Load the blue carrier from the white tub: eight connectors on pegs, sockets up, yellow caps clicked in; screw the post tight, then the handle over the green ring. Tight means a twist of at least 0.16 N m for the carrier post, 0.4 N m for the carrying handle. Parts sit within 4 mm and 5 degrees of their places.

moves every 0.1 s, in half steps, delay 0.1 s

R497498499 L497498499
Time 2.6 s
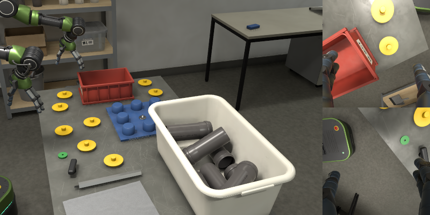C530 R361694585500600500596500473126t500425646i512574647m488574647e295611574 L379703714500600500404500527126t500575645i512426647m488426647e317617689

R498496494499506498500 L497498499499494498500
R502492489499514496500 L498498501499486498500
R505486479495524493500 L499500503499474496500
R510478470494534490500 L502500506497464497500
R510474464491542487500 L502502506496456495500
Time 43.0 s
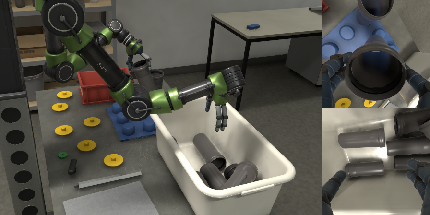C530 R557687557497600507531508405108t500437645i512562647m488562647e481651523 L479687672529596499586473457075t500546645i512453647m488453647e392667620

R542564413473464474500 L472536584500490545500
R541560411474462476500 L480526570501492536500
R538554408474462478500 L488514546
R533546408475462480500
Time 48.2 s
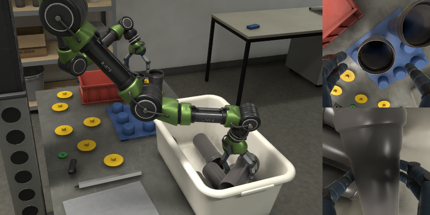C530 R577713509528594480579466449067t500458645i512543647m488543647e490645513 L473694688500600500593500463103t500560645i512441646m488441647e403665632

R455474594524478478500 L553458420478506487500m500499500
R447468606527476475500 L560454406475508484500
R439464614530474473500 L566452398473508485500
R435460615530472471500 L567452395470508484500
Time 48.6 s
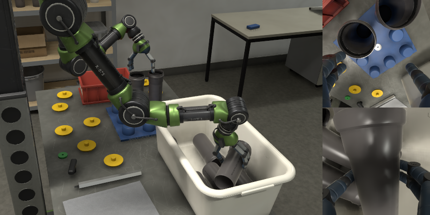C530 R572710523539592494581463453067t500458645i512543647m488543647e478653516 L481689677505599490592491461106t500562645i512439646m488439646e404665632

R432458614530472471500 L566452393470508484500
R429456611530472471500 L565454391468510484500
R426456610530474473500 L565452391468510482500
R426454608530474473500 L565452389468510482500
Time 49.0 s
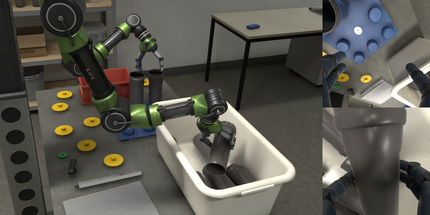C530 R562704541552584515581458459067t500458645i512543647m488543647e462661518 L493681660513596474589477460106t500562645i512439646m488439646e407664631

R423452607529474474500 L563452390468508482500
R422450605529474474500 L563452390468508484500
R421450601529474474500 L561450391468508484500
R421448601530474473500 L561450391468508484500
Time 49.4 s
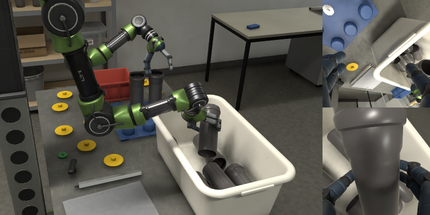C530 R551696559560572535580452464067t500458645i512543647m488543647e448665518 L503674642519588457584463460106t500562645i512439646m488439646e410664630

R420448599529474474500 L559450392468508484500
R421446597529474474500 L557450392469508486500
R424448591527476475500 L555450397471508485500
R433454577524480478500 L545456412474506489500
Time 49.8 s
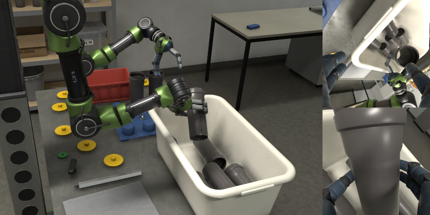C530 R537687578563555555577445467067t500458645i512543647m488543647e434667516 L515664622524577441578448465106t500562645i512439646m488439646e415663628

R444464560520484484500 L535466429479504489500
R463476538513488491500 L521476453
hold
R492494507
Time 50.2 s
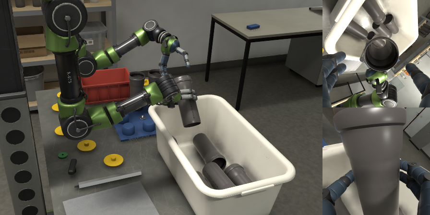C530 R529681587562544565575442468067t500458645i512543647m488543647e429667514 L520659612526569432575441468106t500562645i512439646m488439646e417663627

L499498498
hold
hold
L503514486t500497501i500503501m500503501
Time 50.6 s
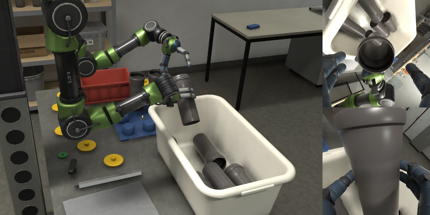C530 R528681588561542567575442468067t500458645i512543647m488543647e429667514 L521659610526568432574440469106t500562645i512439646m488439646e417663627

L510528470t500491501i500507501m500507501
L513542456503500501500t500496501i500503501m500503501
L516546453t500490501i500508501m500507501
L514544454t500503499i500498499m500499499
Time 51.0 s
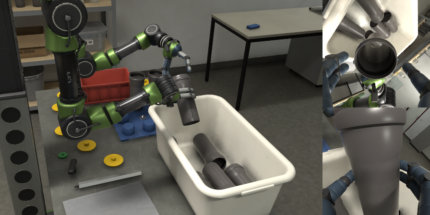C530 R528681588561542567575442468067t500458645i512543647m488543647e429667514 L522663606526569432574441469096t500556646i512444647m488443647e416663626

L514540458i500498499
R497498499 L507528469m500497499
hold
hold
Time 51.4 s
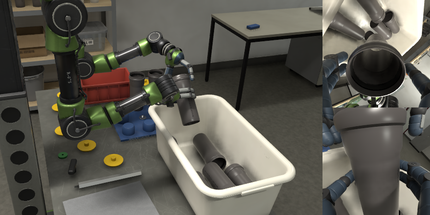C530 R528681588561542567575442468067t500458645i512543647m488543647e429667514 L525669600526569432574441468099t500559645i512443647m488443647e416663624

hold
hold
Lt500495500i500505500m500504500
Lt500487500i500512500m500512500
Li500512500m500512500
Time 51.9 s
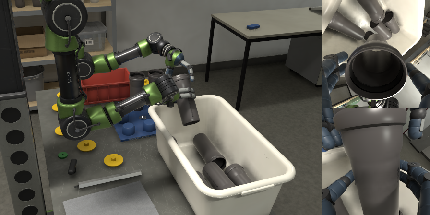C530 R528681588561542567575442468067t500458645i512543647m488543647e429667514 L525670600526569433574441468091t500555645i512447646m488446647e416663624

Lt500488500i500512500m500512500
Li500512500m500512500
Lt500495500i500504500m500503500
Lt500483499i500511500m500511500
Lt500472496i500519498m500518498
Lt500469495i500523498m500522498
Lt500469494i500525497m500524497
hold
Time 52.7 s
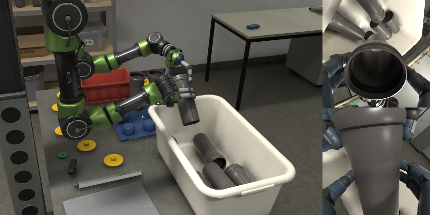C530 R528681588561542567575442468069t500457645i512543647m488544647e429667514 L525670600526569433574441468075t500546645i512453646m488454647e416663624

hold
Rt500514498i500488499m500487499
R497498497t500501500i500500501m500500501
Rt500499500i500502500m500502500
R493496494t500498500i500503500m500503500
R482486481t500497500i500503500m500503500
R465476464t500491500i500507500m500507500 L499498503
R448464443499500498500t500481500i500515500m500515500 L496492523505496502500
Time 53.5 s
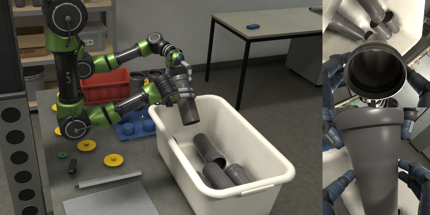C530 R527680587561542567575442468075t500454645i512546647m488547647e428667514 L525670600526569433574441468075t500546645i512453646m488454647e416663624

R441464431496500500500i500515499m500514499 L495480547509492507500
R469486435482500498500t500489500m500510499 L493454576512486510500
R507520450467500498500 L492428595515482511500
R548558475454498498500 L491414611514480509500
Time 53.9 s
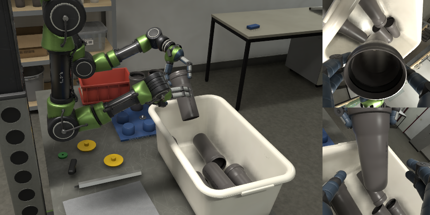C530 R520676575562547563574439472107t500437645i512561646m488561646e421667512 L524665609527574438579446470075t500546645i512453646m488454647e418662626

R573584494448498499500 L488410618516482509500
R584600506448498499500 L480422626518482508500
R582606511450498498500 L471436631521484509500
R569596512457498499500 L463456637524484512500
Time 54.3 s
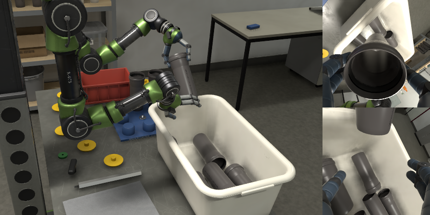C530 R531689575561560551574434489108t500436645i512562646m488561646e430667515 L523653627529580447583452473075t500546645i512453646m488454647e422660631

R551578510465498498500 L459478638527484515500
R530550506478500500500 L460514631531484518500
R516524502 L462550619532482522500
L469586602533484526500
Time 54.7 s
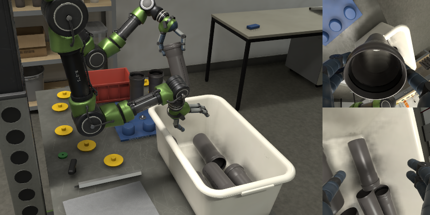C530 R540702576561568540574432502108t500436645i512562646m488561646e441666519 L516653651525590464590465475075t500546645i512453646m488454647e425658639

L471608586533484526500
R497500499 L476624571533484526500
L476632561533486526500
L477636552531486525500
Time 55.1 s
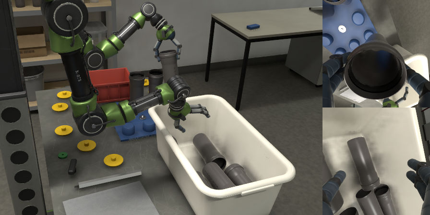C530 R540702576561568539574433502108t500436645i512562646m488561646e441666520 L512668663516597480596480478075t500546645i512453646m488454647e423659638

L479634545528488523500
L479616536525490520500
L482594526521492516500
L488558518514496509500
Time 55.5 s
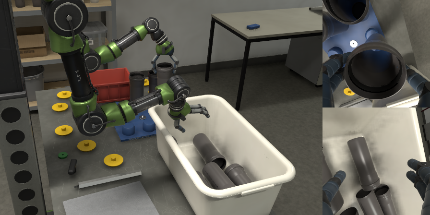C530 R540702576561568539574433502108t500436645i512562646m488561646e441666520 L509689671503600495598496482075t500546645i512453646m488454647e419661635

L492530507508498505500
hold
hold
L499498498
